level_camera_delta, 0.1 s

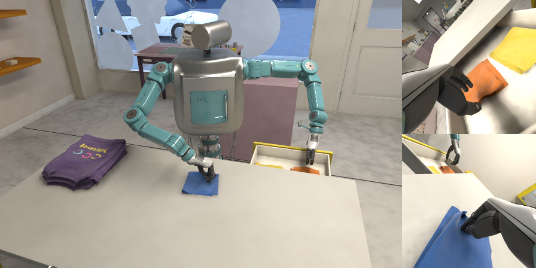R 0 802 1047, 15 99 -4, 96 -16 -23, 0, tips 12 48 122, 21 45 124, 2 49 124. L 521 846 1237, 0 100 0, 33 0 94, 40, tips 15 -19 124, 21 -74 126, 4 -74 126. Base. Camera 1618, -2 48 88, 100 4 0

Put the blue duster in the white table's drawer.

R517501505500500499500t507527484i497480489m503490495 L500500500500500500501t500500500i500500500m500500500 B500500500
